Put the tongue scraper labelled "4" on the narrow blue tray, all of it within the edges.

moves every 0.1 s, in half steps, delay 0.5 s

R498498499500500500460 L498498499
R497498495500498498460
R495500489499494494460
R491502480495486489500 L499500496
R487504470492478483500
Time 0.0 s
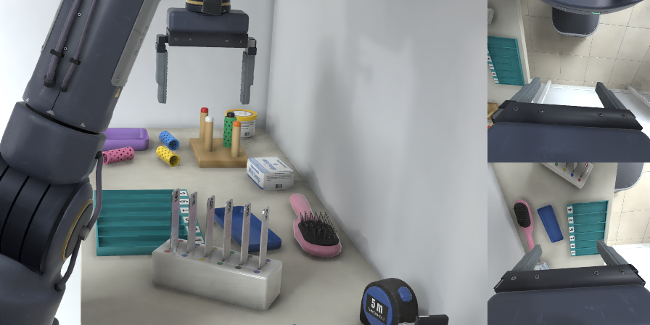C518 R490573538500600500402500481110e478503462 L394558518500600500402500482110e346501457

R485506461489472478460
R483508455484468475466
R483510455481466474500
R481512453479466474500
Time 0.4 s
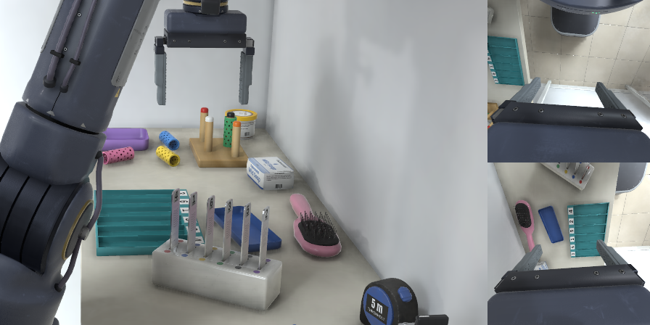C518 R490573537503600499402502478102e478503461 L394558518500600500402500482110e346501457

R479512454478466476500
R481512453478466476500
R481514453476468477500
R481516453474470477500
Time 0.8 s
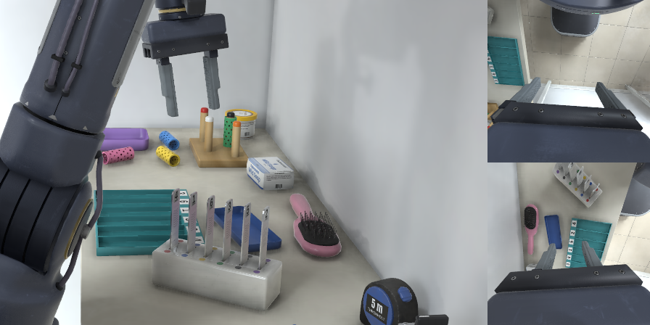C518 R487575529519598492410514458046e477502457 L394558518500600500402500482110e346501457

R481516455472472478500
R481516453470472478500
R479518454469472481500
R479518456467474481500
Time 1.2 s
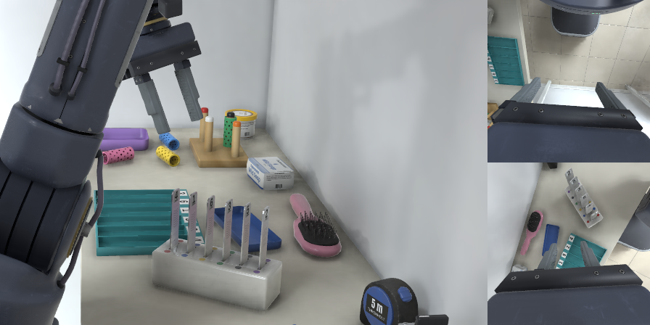C518 R483578520540591485427521434046e477502456 L394558518500600500402500482110e346501457

R483518461471478482500
R486516466476484487500
R490510476482488492500
R492506483488492495500
